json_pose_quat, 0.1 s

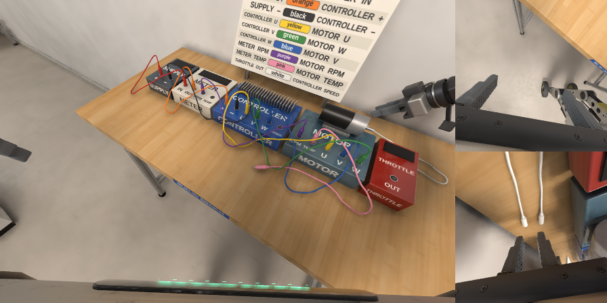R 576 -460 77, 43 41 -81, -69 72 0, 24. L 294 429 215, 20 -3 -98, -15 -99 0, 110. Base. Head 2 54. Camera 113 2 482, 58 2 -81, 3 -100 0
{"right": {"position": [0.576, -0.460, 0.077], "rotation": [0.289, -0.355, 0.882, 0.116], "gripper": 0.024}, "left": {"position": [0.294, 0.429, 0.215], "rotation": [0.009, 0.992, -0.073, 0.099], "gripper": 0.110}, "base": [0.000, 0.000, 0.000], "head": [0.034, 0.950]}

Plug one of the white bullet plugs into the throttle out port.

{"right": {"position": [0.578, -0.462, 0.052], "rotation": [0.316, -0.321, 0.886, 0.116]}}
